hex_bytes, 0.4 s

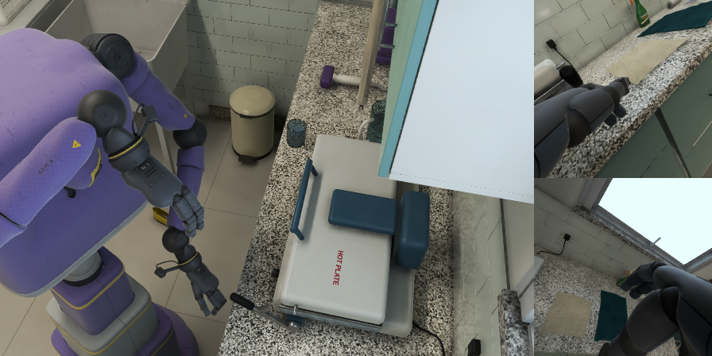R -152 714 538, 0 100 0, 79 0 -62, 83, tips 17 -11 104, 26 92 107, 7 92 107. L -157 1323 680, -2 97 -23, -86 10 50, 0, tips 58 -81 68, 26 -79 102, 7 -79 102. Camera 1383, 1 76 65, 100 -1 0

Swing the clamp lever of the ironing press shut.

8008048028008008000008008008008008008008008008007825A57327F084F79EFFF800800800800800800800800800
